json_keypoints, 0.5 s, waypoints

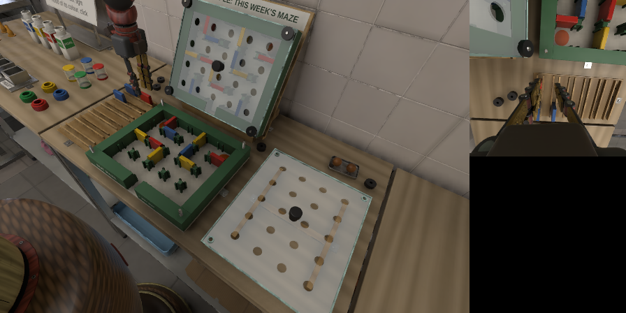R 560 419 962, -2 -1 -100, -97 -26 2, 32. Base. Camera 220 -294 1453, 51 41 -76, 67 -74 5
{"arm": {"points": [562.6, 420.7, 1082.4, 585.2, 426.0, 961.9, 535.2, 412.7, 963.0]}, "base": [0.0, 0.0, 0.000]}

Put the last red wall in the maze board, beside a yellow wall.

{"arm": {"points": [578.0, 448.1, 1066.2, 602.0, 451.3, 945.8, 550.7, 444.4, 946.5]}}
